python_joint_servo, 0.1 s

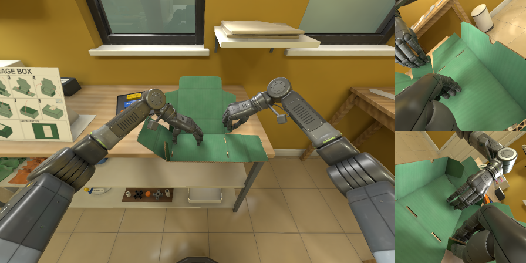R joints 76 31 -50 67 100 -79 -73, 613 -138 862, 20 18 -96, -12 98 16, 1, tips 15 36 125, 21 52 126, 4 52 126, -12 52 122, -27 54 109. L joints 77 22 -59 70 92 -79 -51, 570 44 817, 0 -1 -100, 3 100 -1, 83, tips 15 2 124, 21 -96 126, 4 -96 125, -12 -96 122, -27 -95 107. Torso joints 190. Base. Head 0 35. Camera 160 0 1276, 72 0 -69, 0 -100 0
right.servo_j([1.335, 0.548, -0.876, 1.172, 1.752, -1.387, -1.279])
right.gripper.move(0.001)
right.move_thumb(0.015, 0.036, 0.125)
right.move_index(0.021, 0.052, 0.126)
right.move_middle(0.004, 0.052, 0.126)
right.move_ring(-0.012, 0.052, 0.122)
right.move_little(-0.027, 0.054, 0.109)
left.servo_j([1.341, 0.377, -1.030, 1.227, 1.602, -1.375, -0.899])
left.gripper.move(0.083)
left.move_thumb(0.015, 0.002, 0.124)
left.move_index(0.021, -0.096, 0.126)
left.move_middle(0.004, -0.096, 0.125)
left.move_ring(-0.012, -0.096, 0.122)
left.move_little(-0.027, -0.095, 0.107)
torso.move(0.190)
base.move(0.000, 0.000, 0.000)
head.move(0.002, 0.612)

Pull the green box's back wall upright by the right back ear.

right.servo_j([1.317, 0.560, -0.873, 1.204, 1.752, -1.379, -1.291])
right.gripper.move(0.000)
right.move_thumb(0.016, 0.051, 0.119)
right.move_index(0.020, 0.043, 0.122)
right.move_middle(0.004, 0.048, 0.123)
right.move_ring(-0.012, 0.049, 0.121)
right.move_little(-0.027, 0.049, 0.109)
left.servo_j([1.340, 0.375, -1.031, 1.226, 1.600, -1.374, -0.899])
left.move_middle(0.004, -0.096, 0.126)
left.move_ring(-0.012, -0.097, 0.122)
left.move_little(-0.028, -0.097, 0.106)
